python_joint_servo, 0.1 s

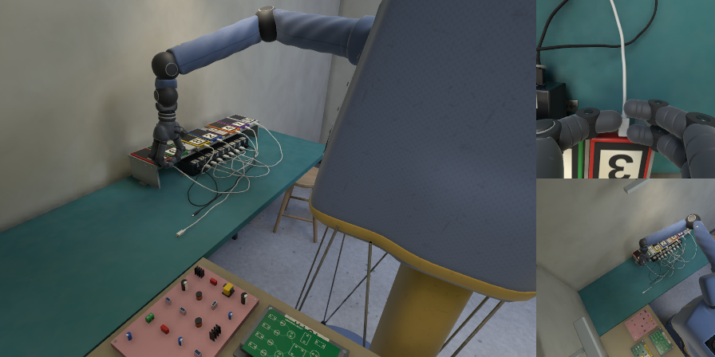R joints 95 22 -110 93 -66 4 71, 793 -23 96, 1 9 -100, 0 100 9, 3, tips 0 -16 158, 15 7 160, -15 12 159. Torso joints 751. Base. Camera -7 686 629, 40 -77 -49, -87 -49 5
arm.servo_j([1.656, 0.389, -1.926, 1.627, -1.158, 0.078, 1.240])
arm.gripper.move(0.003)
arm.move_thumb(0.000, -0.016, 0.158)
arm.move_index(0.015, 0.007, 0.160)
arm.move_middle(-0.015, 0.012, 0.159)
torso.move(0.751)
base.move(0.000, 0.000, 0.000)

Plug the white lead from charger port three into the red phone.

arm.servo_j([1.664, 0.387, -1.936, 1.632, -1.149, 0.082, 1.249])
arm.gripper.move(0.000)
arm.move_thumb(0.000, -0.014, 0.156)
arm.move_index(0.015, 0.011, 0.158)
arm.move_middle(-0.015, 0.012, 0.158)
